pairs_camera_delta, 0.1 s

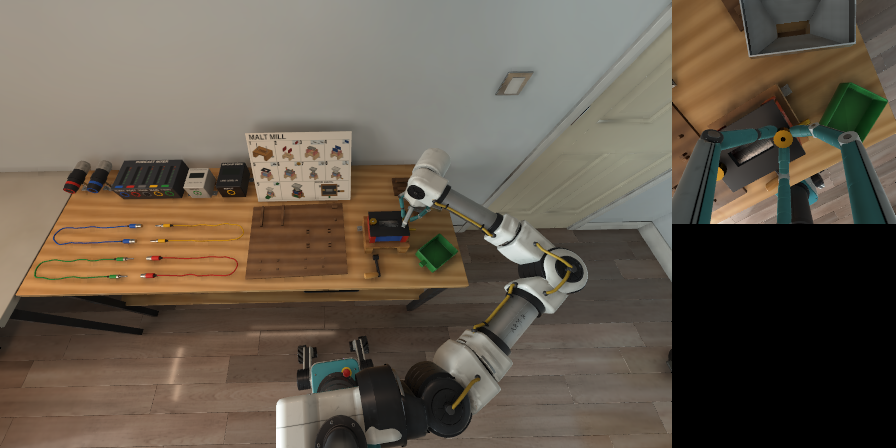R 260 -17 936, 1 47 88, 51 76 -41, 19, tips 0 -17 199, 13 8 199, -14 8 199. Base. Camera 978, 0 -47 -88

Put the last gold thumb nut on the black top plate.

position x=+0 y=+1 z=+2 grip=-15 thumb thumb_x=+0 thumb_y=+13 thumb_z=-4 index index_x=-18 index_y=-9 index_z=-7 middle middle_x=+19 middle_y=-11 middle_z=-8 | base forward=+0 left=+0 turn_left=+0.0
